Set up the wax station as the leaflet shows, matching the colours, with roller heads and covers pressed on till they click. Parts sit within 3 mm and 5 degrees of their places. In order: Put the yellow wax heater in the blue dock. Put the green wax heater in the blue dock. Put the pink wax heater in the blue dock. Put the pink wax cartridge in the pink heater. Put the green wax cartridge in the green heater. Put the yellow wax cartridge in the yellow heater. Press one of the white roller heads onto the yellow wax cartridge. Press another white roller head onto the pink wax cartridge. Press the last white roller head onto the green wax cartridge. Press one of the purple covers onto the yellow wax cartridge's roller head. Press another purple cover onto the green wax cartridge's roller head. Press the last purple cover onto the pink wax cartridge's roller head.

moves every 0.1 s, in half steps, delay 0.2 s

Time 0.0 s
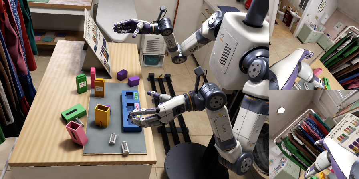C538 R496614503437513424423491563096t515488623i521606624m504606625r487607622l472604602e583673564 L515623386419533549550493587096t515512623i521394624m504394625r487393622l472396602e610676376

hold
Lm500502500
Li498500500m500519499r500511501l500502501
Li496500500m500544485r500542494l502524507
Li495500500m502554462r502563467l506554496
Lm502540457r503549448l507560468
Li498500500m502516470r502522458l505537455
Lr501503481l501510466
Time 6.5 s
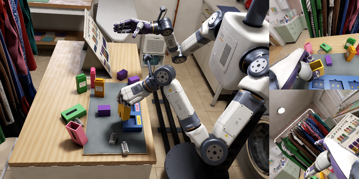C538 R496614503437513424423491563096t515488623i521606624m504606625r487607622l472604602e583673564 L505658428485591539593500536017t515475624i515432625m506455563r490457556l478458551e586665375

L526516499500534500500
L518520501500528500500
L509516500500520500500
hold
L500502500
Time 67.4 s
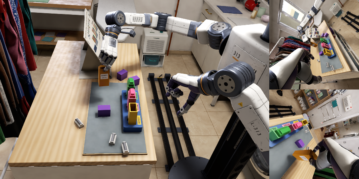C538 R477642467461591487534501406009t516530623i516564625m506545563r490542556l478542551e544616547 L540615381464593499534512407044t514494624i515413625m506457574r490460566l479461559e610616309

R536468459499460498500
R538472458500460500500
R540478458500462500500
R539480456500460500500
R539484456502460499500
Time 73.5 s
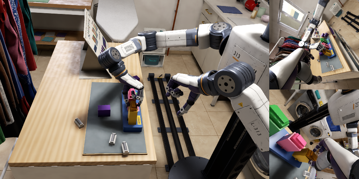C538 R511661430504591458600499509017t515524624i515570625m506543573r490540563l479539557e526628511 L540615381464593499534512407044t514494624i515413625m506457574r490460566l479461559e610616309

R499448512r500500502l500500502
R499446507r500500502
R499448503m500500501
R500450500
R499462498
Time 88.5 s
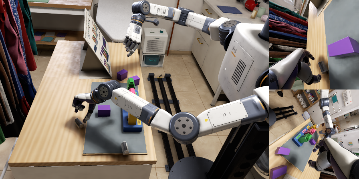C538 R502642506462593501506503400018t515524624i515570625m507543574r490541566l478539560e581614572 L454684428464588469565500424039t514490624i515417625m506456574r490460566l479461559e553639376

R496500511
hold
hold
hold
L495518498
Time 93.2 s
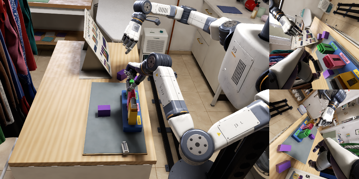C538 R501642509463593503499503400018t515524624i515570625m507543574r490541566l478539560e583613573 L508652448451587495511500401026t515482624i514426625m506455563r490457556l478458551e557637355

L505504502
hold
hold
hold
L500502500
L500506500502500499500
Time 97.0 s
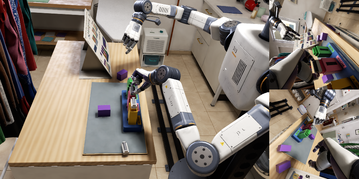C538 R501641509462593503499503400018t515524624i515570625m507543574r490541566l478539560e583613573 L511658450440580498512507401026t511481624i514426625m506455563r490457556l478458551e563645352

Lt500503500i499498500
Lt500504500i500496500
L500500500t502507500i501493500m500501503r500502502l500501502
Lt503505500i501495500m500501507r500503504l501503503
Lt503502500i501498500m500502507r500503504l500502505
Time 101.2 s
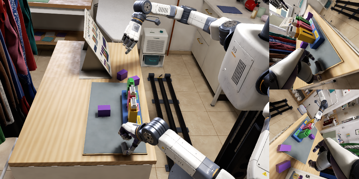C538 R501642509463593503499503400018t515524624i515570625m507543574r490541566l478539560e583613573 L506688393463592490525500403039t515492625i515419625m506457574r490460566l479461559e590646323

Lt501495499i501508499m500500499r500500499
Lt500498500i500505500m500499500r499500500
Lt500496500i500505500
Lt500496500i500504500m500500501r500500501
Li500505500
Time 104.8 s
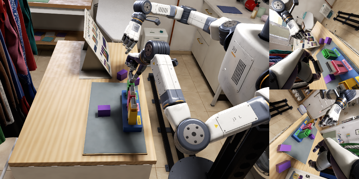C538 R501642509463593504499503400018t515524624i515570625m507543574r490541566l478539560e583613573 L508643457461592496513501401027t515484624i514429625m507455563r490458556l478458551e551630364

L502554558502504499500
L500544529
L500526509
L501508502501502502500
Lt501470492r500499499
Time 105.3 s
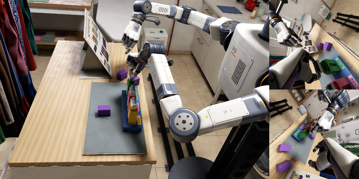C538 R501641509463593503499503400018t515524624i515570625m507543574r490541566l478539560e583613573 L508653471461592498511502401027t515484624i514429625m507455563r490458556l478458551e551634374

hold
hold
hold
hold
L500502500
L500506500497502499500
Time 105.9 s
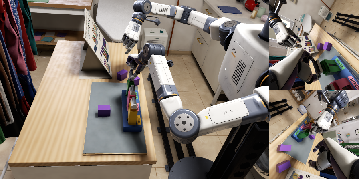C538 R501642509463593503499503400018t515524624i515570625m507543574r490541566l478539560e583613573 L508653471461592498510502401027t514484624i514429625m507455563r490457556l478458551e551634374

L500510500497504499500
L501512502
L500512500
L500512500
L500512500
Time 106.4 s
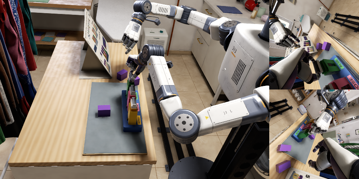C538 R501642509463593503499503400018t515524624i515570625m507543574r490541566l478539560e583613573 L508656471461592498508501400027t514484624i514429625m507455563r490457556l478458551e551635374

L500514500
L499516498
L499518498
L497520499t505470493
L497520499
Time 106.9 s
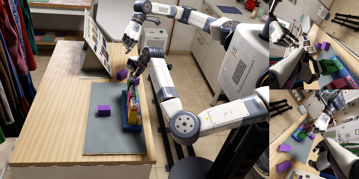C538 R501641509462593503499503400018t515524624i515570625m507543574r490541566l478539560e583613573 L508658471460592498508501400027t511484624i514429625m507455563r490457556l478458551e552636374

hold
Lt507470493
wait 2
L499516498t508470493
L502512499500498504500
L502508499501496511500
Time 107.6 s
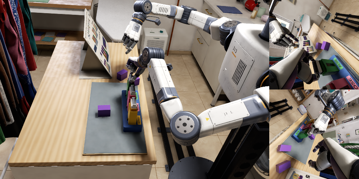C538 R501641509462593503499503400018t515524624i515570625m507543574r490541566l478539560e583613573 L508658471460592498508501400027t511484624i514429625m507455563r490457556l478458551e552636374

L504504498502496514500
L504502498502494519500
L506502499502492523500
L505504502503494521500
L503508501501496513500
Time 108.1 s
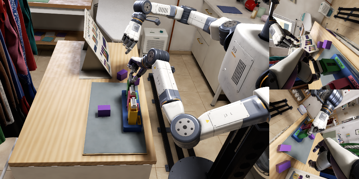C538 R501641509463593503499503400018t515524624i515570625m507543574r490541566l478539560e583613573 L509657471448585497512504401027t514484624i514429625m507455563r490457556l478458551e553639372

L500512500
L500516500
L500520500
L498522501
hold
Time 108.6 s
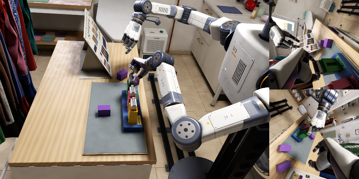C538 R501641509462593503499503400018t515524624i515570625m507543574r490541566l478539560e583613573 L509659471443582497514505401027t512484624i514429625m507455563r490457556l478458551e554641372

Lt509470493
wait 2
L499508498t506479497i503521495
L500500500500500500500t502494500i501506499
L498500501t500501500i500499500
Lt500503500i500497500
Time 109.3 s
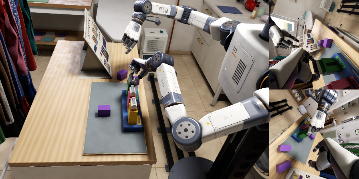C538 R501641509462593503499503400018t515524624i515570625m507543574r490541566l478539560e583613573 L509659471443582496514505401027t512484624i514428625m507455563r490457556l478458551e554641372

Lt500504500i500494500m500500501r500500501
Lt502506500i500490500m500501505r500503503l500502504
Lt503502500i501493500m500500506r500502506l500501503
Lt503499500i501497500m500500506r500501504l501501506
Lm500500506r500500503l501501504
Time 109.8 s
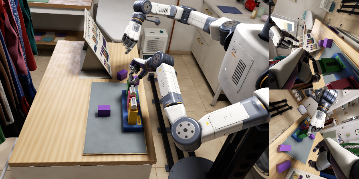C538 R501641509462593503499503400018t515524624i515570625m507543574r490541566l478539560e583613573 L509659471443582496514505401038t513491624i514418625m507456567r490460559l478460554e554641372

Rt500487500i500513500 L504492498t501498500m500501505r500500502l501501504
Rt500478500i500522500 L508480498r500500502l500500502
L513466500r500500502l500500502
L516458501r500500502
R496502486500506500500 L517450490499500498500r500500502
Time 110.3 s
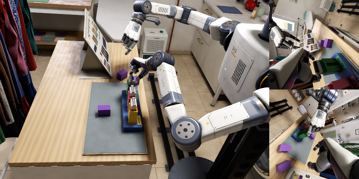C538 R501641509462593503499503400046t515505625i515590625m507544574r490541566l478539560e583613573 L510655471443582496514505401036t515488624i515418625m507457574r490460564l479461559e554640372

R488508459500516500500 L513448466499498494500
R479512430499526503500 L509456434500496491500r500500501
R473514411499532503500 L507468409500496491500
R470516406501538502500 L508478393498496492500
R474518409501540502500 L510484388498496492500
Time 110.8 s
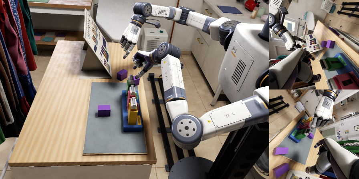C538 R497644498463592509484503401051t515501624i515592625m507544574r490541566l478539560e576615569 L514644460446584496516505401036t515488624i515418625m507457574r490460566l479461560e553635364

R474518415499540503500 L513490389498498492500
R476518419497540503500 L514492390498498492500
R474522419499540503500 L512494391498498492500
R475522421502540504500 L511498389498496492500
R476524423502540504500 L510500388500496491500
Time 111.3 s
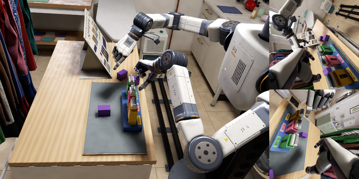C538 R491648477467592521451502413051t515502624i515592625m507544574r490541566l478539560e560620556 L517642433452587494518503402036t515488624i515418625m507457574r490460566l479461560e563633341

R477524425500540504500 L511498389500498491500
R478526429499540503500 L513498389498498492500e573476418
R477530431501542502500e450512411 L513500389499498494500
R478532433501542502500 L513500389499498494500
R479532435502540504500 L511500389499498494500
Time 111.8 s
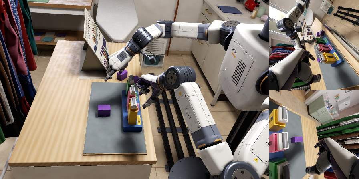C538 R485655459474591531424501434051t515502624i515592625m507544574r490541566l478539560e547625536 L520641405458590493520502402036t515488624i515418625m507457574r490460566l479461560e581629320

R480538437501538502500 L511500389499498494500
R480544441501538502500 L511500389501498493500
R482552447503540501500 L511500389501498493500
R483556453503540503500 L512500391499498494500
R487560462502536504500 L512502400500498496500
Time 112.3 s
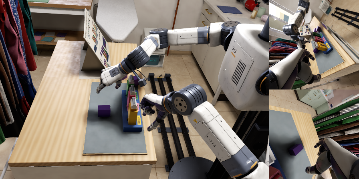C538 R481665445486591539407501464051t515502624i515592625m507544574r490541566l478539560e540629512 L523641378462592493522501402036t515488624i515418625m507457574r490460566l479461560e602623307

R491560476501528502500 L510500416500498496500
R495546489501518502500 L506498445
R497524497 L502498475
R500510500500504500500 L499500494
R500502500
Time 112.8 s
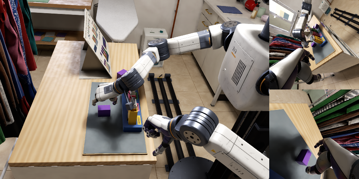C538 R479676439493590543401500484051t515502624i515592625m507544574r490541566l478539560e540635499 L525641360465593492523501403036t515488624i515418625m507457574r490460566l479461560e613617303

R500500500500500500500
hold
hold
hold
R499522507t500504500i500496500
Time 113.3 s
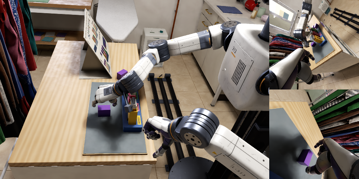C538 R479677439493590543401500485051t515502624i515592625m507544574r490541566l478539560e540635499 L525641360465593492523500403036t515488624i515418625m507457574r490460566l479461560e613617303

R499542512500498500500t500510501i500490501m500500498r500500498l501500498
R499550516t500506500i500495500m499500500r499500500l501500500e508516514
R499540512t500507500i500493500m500500499l500500499e505508511
R499524507t500498500i500501500m500500501l500500501e502506505
Rt500498500r500500501
Rt500498500
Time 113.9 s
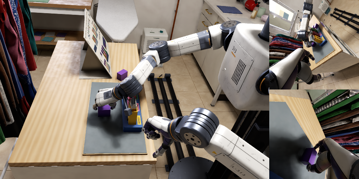C538 R478686442493590543401500484038t515510625i515583626m506544574r490540565l479539559e542638501 L525642360465593492523500403036t515488624i515418625m507457574r490460566l479461560e613617303

Rt500503500i500496500
Rt500504500i500497500
Rt500504500i500496500
Rt500503500i500496500
Rt500499500i500499500
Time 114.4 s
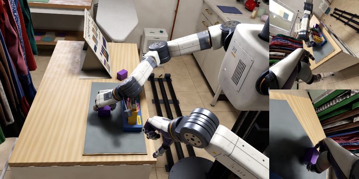C538 R478686442493590543401500484036t515511625i515581626m506544574r490540566l479539560e542638501 L525641360465593492523500403036t515488624i515418625m507457574r490460566l479461560e613617303

Rt501508499i501492499m500500499r500500499l500500499
Rt501517498i501484498m500500497r500500497l500500497
Rt501522497i502480497l501500497
Rm500500497r500500497
Rt501523496i502477496m500500497r500500497l501501498
Rm500500497l501500498
Rm500500497r500500497l500500498
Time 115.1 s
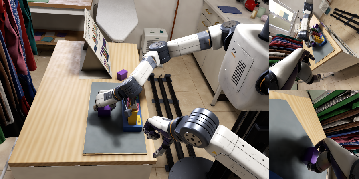C538 R478686442493590543401500484034t515513624i515580625m506544569r490540562l479540556e542638501 L525641360465593492523500403036t515488624i515418625m507457574r490460566l479461560e613617303

Rm500500497l500500498
Rm500500497r500501497l500500498
R500488500500498500500
R500464500500496500500m500500497r500501498l500501498
R504434498500488500500
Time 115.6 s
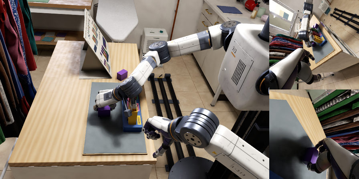C538 R478684442493590543401500483034t515513624i515580625m506544565r490541558l479540553e542638501 L525642360465593492523500403036t515488624i515418625m507457574r490460566l479461560e613617303

R514412496500476500500
R522404494500468500500m500501499r500501499l500501499
R527408492500462500500e491458544
R533422489499460498500
R536434488499460498500r499501499
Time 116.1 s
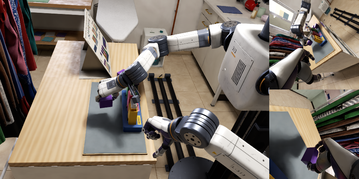C538 R482664440482590540408499460034t515513624i515580625m506545563r490542556l478541551e540630508 L525641360465593492523500403036t515488624i515418625m507457574r490460566l479461560e613617303

R538444487499460498500
R538452487500460500500
R538458487498460501500
R540464486497460499500
R540470486499460498500
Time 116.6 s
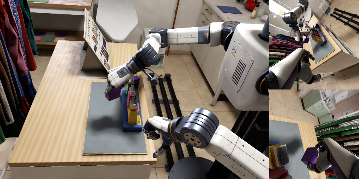C538 R490652437471590532425499434034t515513624i515580625m506545563r489543556l478541551e540625517 L525641360465593492523500403036t515488624i515418625m507457574r490460566l479461560e613617303

R538472487499460498500
R539478484499460498500e505486524
R538480487499462498500
R538484487499460498500
R536488488499460498500
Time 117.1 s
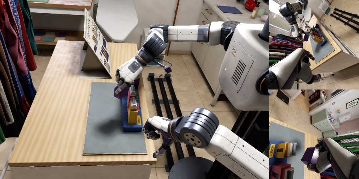C538 R500645433463591520452499412034t515513624i515580625m506545563r489543556l478541551e541622524 L525641360465593492523500403036t515488624i515418625m507457574r490460566l479461560e613617303

R536492488499460498500
R534496489499460498500
R533500489499460498500
R529506491497462499500
R523510494497464499500
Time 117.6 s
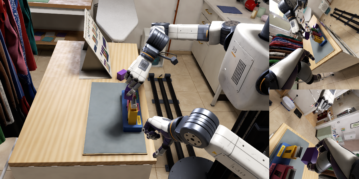C538 R509643429459591504488499401034t515513624i515580625m506545563r489543556l478541551e543622528 L525641360465593492523500403036t515488624i515418625m507457574r490460566l479461560e613617303

R514514496499470498500
R507512497500480500500
R502508499500490500500
hold
hold
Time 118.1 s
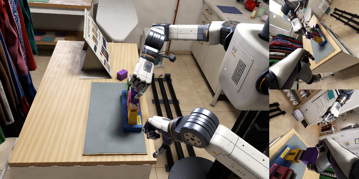C538 R512646428459591496506498400034t515513624i515580625m506545563r489543556l478541551e544624531 L525642360465593492523500403036t515488624i515418625m507457574r490460566l479461560e613617303

R500500500
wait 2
R500502500501498502500
R500504500502496505500
R500508500502496505500
R500510500
R500512500
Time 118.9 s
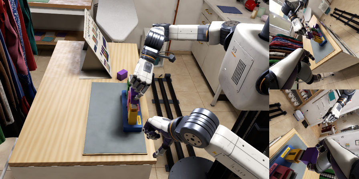C538 R512646428457590496508500400034t515513624i515580625m506545563r489543556l478541551e544624531 L525641360465593492523500403036t515488624i515418625m507457574r490460566l479461560e613617303

R500514500
R500514500t500522496
R501514502
R501512502
R500512500
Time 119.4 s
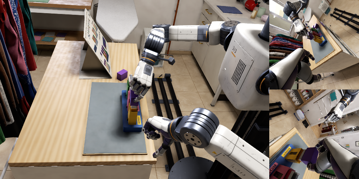C538 R512650428457590496508500400034t514513624i515580625m506545563r489543556l478541551e545626531 L525641360465593492523500403036t515488624i515418625m507457574r490460566l479461560e613617303

R502512499
R502512499
R500512500
R498512501
R500514500
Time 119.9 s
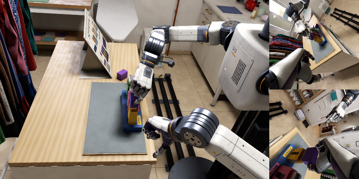C538 R512652428457590496508500400034t514513624i515580625m506545563r489543556l478541551e546627531 L525641360465593492523500403036t515488624i515418625m507457574r490460566l479461560e613617303

R500514500
R500512500
R500512500
R500512500
R500512500
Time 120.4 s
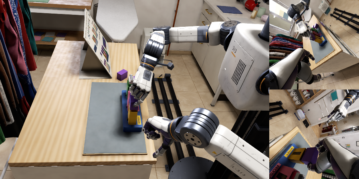C538 R512656428457590496508500400034t514513624i515580625m506545563r489543556l478541551e546629532 L525641360465593492523500403036t515488624i515418625m507457574r490460566l479461560e613617303

R500512500
R500512500
hold
Rt503523497
hold
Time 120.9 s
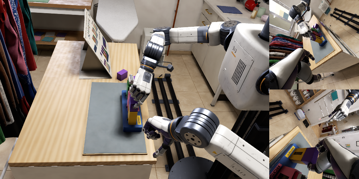C538 R512658428456590496508499400034t513513624i514580625m506545563r489543556l478541551e547630532 L525641360465593492523500403036t515488624i515418625m507457574r490460566l479461560e613617303

hold
R500504500t502514498i502486498
R500500500500500500500t500502500i500498500
Rt500498500i500502500
Rt500497500i500504500
Rt500494500i500506500m500500502r500499501l500499501
Rt501495500i500505500m500499506r501497503
Rt501497500m500498507r500498506l501498505
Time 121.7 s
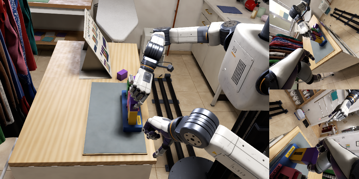C538 R512658428456590496508499400041t513509624i514585625m506545563r490542556l478541551e547630532 L525641360465593492523500403036t515488624i515418625m507457574r490460566l479461560e613617303

Rm500499507l501499504
Ri501500500m500500505r500500503
R503492501m500501504r500500502l500500504
R504480500r500500502
R509468500r500500502l501499503
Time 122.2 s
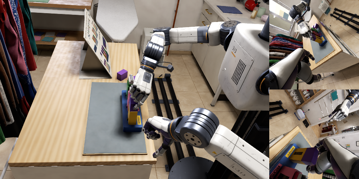C538 R512657428456590496508499400044t514506624i515587625m506543573r490540562l478539556e547630532 L525641360465593492523500403036t515488624i515418625m507457574r490460566l479461560e613617303

R513456500r500500502l501500501
R513444505500504500500t501496500i500505500r500500502e489464501
R507430510500510500500
R501430526501520497500r500500501
R499440551501530497500
